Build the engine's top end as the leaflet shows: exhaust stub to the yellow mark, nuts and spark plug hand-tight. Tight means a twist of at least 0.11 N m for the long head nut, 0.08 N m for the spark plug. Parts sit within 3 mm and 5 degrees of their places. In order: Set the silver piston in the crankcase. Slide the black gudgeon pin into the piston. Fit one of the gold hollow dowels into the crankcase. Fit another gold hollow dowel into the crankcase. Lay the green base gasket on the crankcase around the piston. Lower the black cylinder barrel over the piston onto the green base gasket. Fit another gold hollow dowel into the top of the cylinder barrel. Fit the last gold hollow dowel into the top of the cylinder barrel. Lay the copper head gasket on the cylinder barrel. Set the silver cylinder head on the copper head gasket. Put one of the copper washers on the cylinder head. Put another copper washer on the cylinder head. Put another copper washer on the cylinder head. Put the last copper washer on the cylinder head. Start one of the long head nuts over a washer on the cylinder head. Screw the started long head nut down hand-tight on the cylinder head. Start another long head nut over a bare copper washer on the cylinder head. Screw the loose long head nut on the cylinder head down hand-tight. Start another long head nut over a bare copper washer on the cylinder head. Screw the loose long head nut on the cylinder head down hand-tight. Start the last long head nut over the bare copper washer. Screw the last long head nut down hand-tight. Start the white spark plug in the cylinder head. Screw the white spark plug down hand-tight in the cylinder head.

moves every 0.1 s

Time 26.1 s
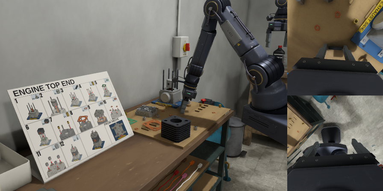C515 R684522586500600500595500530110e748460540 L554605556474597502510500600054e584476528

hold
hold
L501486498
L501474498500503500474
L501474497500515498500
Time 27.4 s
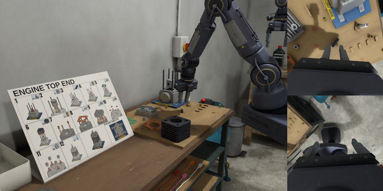C515 R684522586500600500595500530110e748460540 L555592554495597526594496534028e576473495

L501498494507541504500e485514466
L501506495506529504500e484515476
L500512497504516503500
L501510499
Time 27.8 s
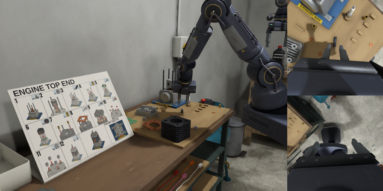C515 R684522586500600500595500530110e748460540 L555594552503594534600500491028e570479486

L501504499
L501500499500500500500
hold
hold
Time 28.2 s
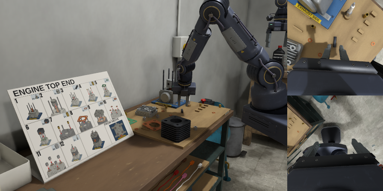C515 R684522586500600500595500530110e748460540 L555596552503594534600500490028e569480485

L500509499
L499519499
L499523499
L499520499
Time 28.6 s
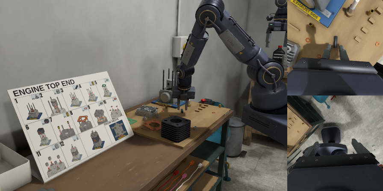C515 R684522586500600500595500530110e748460540 L554602552503594534600500490028e565484488

L501512499
hold
hold
L501498499500500500472
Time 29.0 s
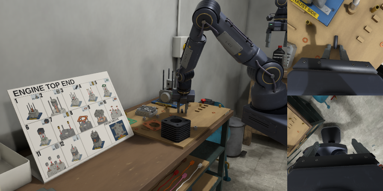C515 R684522586500600500595500530110e748460540 L554605552503594534600500490028e563486489

hold
hold
hold
hold
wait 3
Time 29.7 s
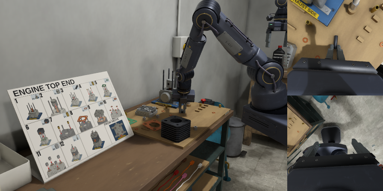C515 R684522586500600500595500530110e748460540 L554605552503594534600500490011e563485489

L501486501
L500471503499497500500
L500460510495483497500
L501455518492468493500
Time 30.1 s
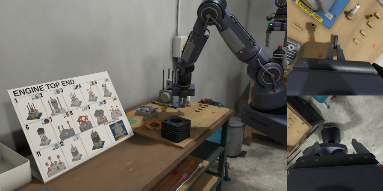C515 R684522586500600500595500530110e748460540 L554596554502595531600498500011e570479489

L501453524490459492500
L500451526490456493500
L500452526490456495500
L500453525491456497500
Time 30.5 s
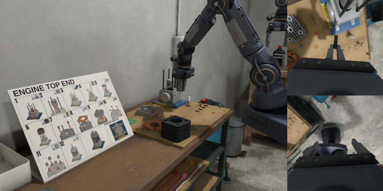C515 R684522586500600500595500530110e748460540 L553576564497598517582493556011e581470498

L500452525492456499500e507497514
L500453525493456500500
L500454526493455502500
L500457527494456504500
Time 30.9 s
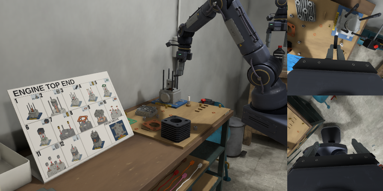C515 R684522586500600500595500530110e748460540 L553557575491600502533501594011e583469505

L501462529495456505500
L500468531495456507500
L500476538496456509500
L500483544497456510500
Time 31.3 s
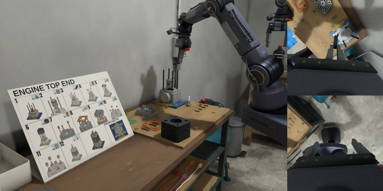C515 R684522586500600500595500530110e748460540 L553543588485598488472508596011e583473522

L501495546497455512500
L501507542498459513500
L501521534499469511500
L500531524500481508500
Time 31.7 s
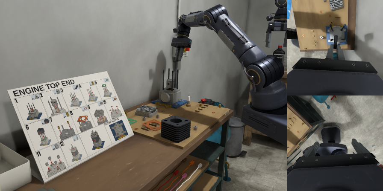C515 R684522587500600500595500530110e748460540 L553546606481595474424502565011e587487546

L499540514500491504500e497525521
L499544507
L499547502
L500546499
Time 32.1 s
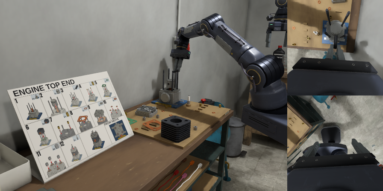C515 R684522586500600500595500530110e748460540 L552563611480594472419500559011e586495553

L501539498
L501528499
L501515500
L501505499
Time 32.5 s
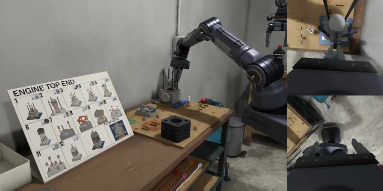C515 R684522586500600500595500530110e748460540 L552576611480594472419500559011e584499554

hold
hold
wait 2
L500499499
L499499498
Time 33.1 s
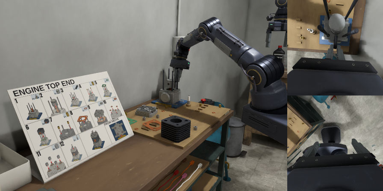C515 R684522586500600500595500530110e748460540 L552576610480594472419500559011e584498554

L498499496
L498499495
L498499494
L497499494
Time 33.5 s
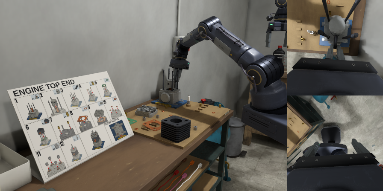C515 R684522586500600500595500530110e748460540 L551576609480594472419500559011e584497553

L497499495
L497499495
L498499495
L497499495
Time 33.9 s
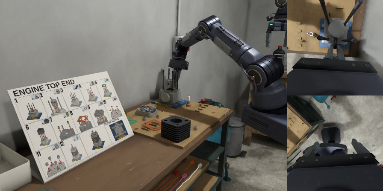C515 R684522586500600500595500530110e748460540 L550576607480594472419500559011e583497552

L497499495
L497499494
L498499494
L498499495
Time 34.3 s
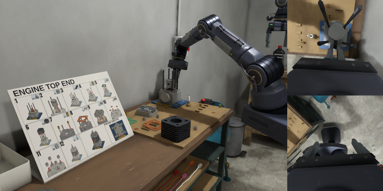C515 R684522586500600500595500530110e748460540 L549576605480594472419500559011e582495550

L497499495
L497499495
L498499496
hold
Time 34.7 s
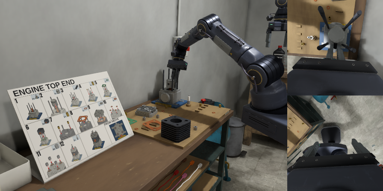C515 R684522586500600500595500530110e748460540 L548576604480594472419500559011e582495549

hold
L500498499
hold
hold
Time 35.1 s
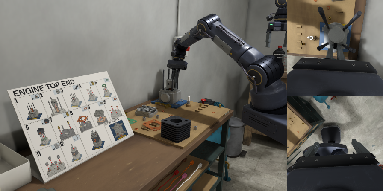C515 R684522586500600500595500530110e748460540 L547576604480594472419500558011e582495549

hold
L500499499500500500510
L500499499500500500508
hold
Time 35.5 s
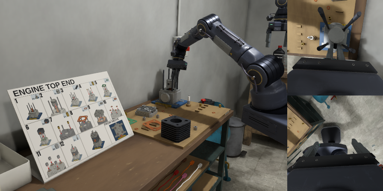C515 R684522586500600500595500530110e748460540 L547576603480594472419500558013e581495549

hold
hold
hold
hold
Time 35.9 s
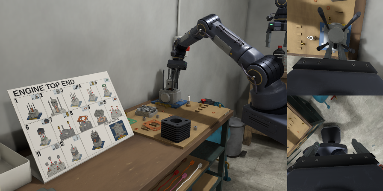C515 R684522586500600500595500530110e748460540 L547576604480594472419500558019e581495549

hold
hold
L501499499
L502499501
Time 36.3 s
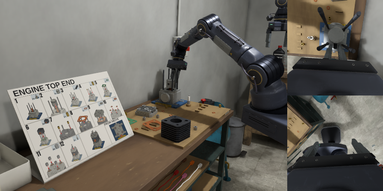C515 R684522586500600500595500530110e748460540 L547576604480594472419500558019e582495549

L505499504
L507499507
L507499508
L506499506
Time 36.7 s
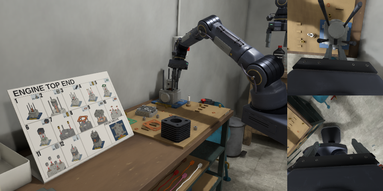C515 R684522586500600500595500530110e748460540 L550576607480594472419500559019e583496551

L504500503
hold
hold
L500499499500500500481
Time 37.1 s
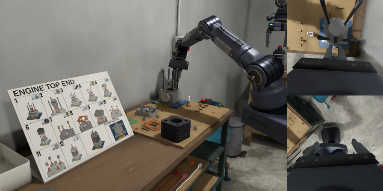C515 R684522586500600500595500530110e748460540 L550576607480594472419500558019e583497552

hold
L501499499
hold
hold
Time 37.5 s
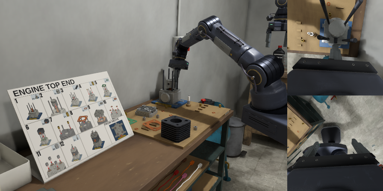C515 R684522586500600500595500530110e748460540 L550576607480594472419500558000e583497552

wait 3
L500499498
L499499497
L497499495
L497499495
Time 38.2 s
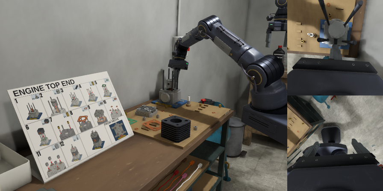C515 R684522586500600500595500530110e748460540 L549576606480594472419500558000e583496551

L497499495
L498499495e495500496
L497499494
L497499494
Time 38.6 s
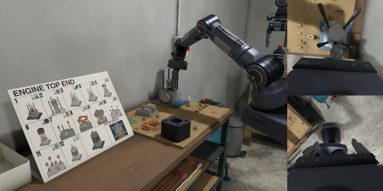C515 R684522586500600500595500530110e748460540 L548576604480594472419500558000e581496550

L498499495
L498499495
L498499495
hold
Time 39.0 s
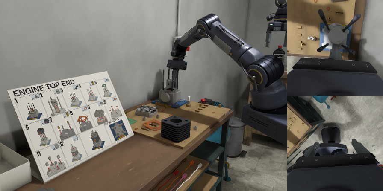C515 R684522586500600500595500530110e748460540 L547576603480594472419500558000e581495548

hold
hold
L504500504
L507499508
L506499507
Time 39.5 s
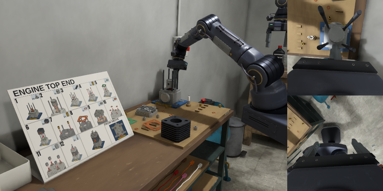C515 R684522586500600500595500530110e748460540 L548576604480594472419500558000e581496550

hold
hold
hold
hold
L501486499
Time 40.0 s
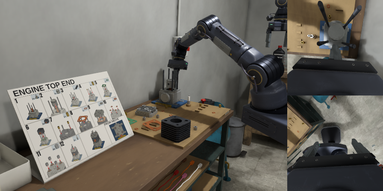C515 R684522586500600500595500530110e748460540 L549576605480594472419500558000e582496550

L501472499
L501459499
L500455498
L500454496
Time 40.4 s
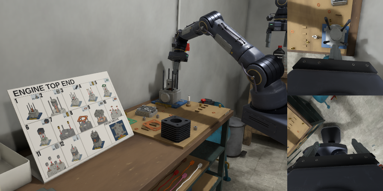C515 R684522586500600500595500530110e748460540 L549562605480594472419500559000e584491548

L498456491501500500524
L494460483503500498500
L490467474506500495500
L485479463510500492500e485476452
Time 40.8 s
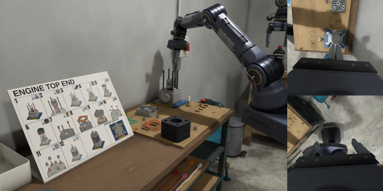C515 R684522586500600500595500530110e748460540 L546546599483596477419500559011e584483539

L483491457513500490500
L481504453515500489500
L484515458516500488500
L488528467516499488500
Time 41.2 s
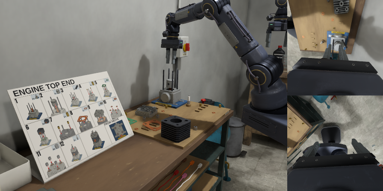C515 R684522586500600500595500530110e748460540 L539546581497600497419500559024e579474516

L491539475515500489500
L495548484515500489500
L498551491514500489500
L500554494514500490500
